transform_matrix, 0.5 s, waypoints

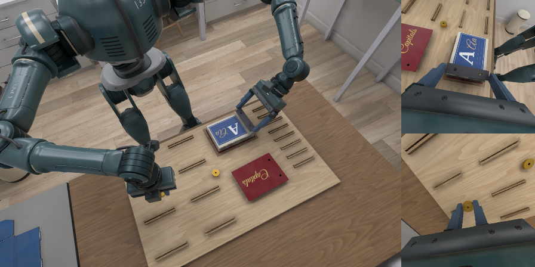R 527 -180 95, 0 -1 -100, 41 91 -1, 24. L 474 196 71, -12 -69 -71, -98 19 -1, 99. Base. Camera 750 -141 700, -45 23 -86, 58 81 -8
right matrix: -0.911 0.413 -0.002 0.527 0.413 0.910 -0.013 -0.180 -0.003 -0.012 -1.000 0.095; gripper: 0.024
left matrix: -0.143 -0.982 -0.121 0.474 -0.697 0.187 -0.693 0.196 0.703 -0.014 -0.711 0.071; gripper: 0.099
base: 0.000 0.000 0.000

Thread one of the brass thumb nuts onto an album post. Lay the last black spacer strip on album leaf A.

right matrix: -0.911 0.413 -0.001 0.527 0.413 0.911 -0.013 -0.180 -0.004 -0.012 -1.000 0.095; gripper: 0.018
left matrix: -0.142 -0.982 -0.121 0.475 -0.697 0.186 -0.693 0.196 0.703 -0.014 -0.711 0.059; gripper: 0.093
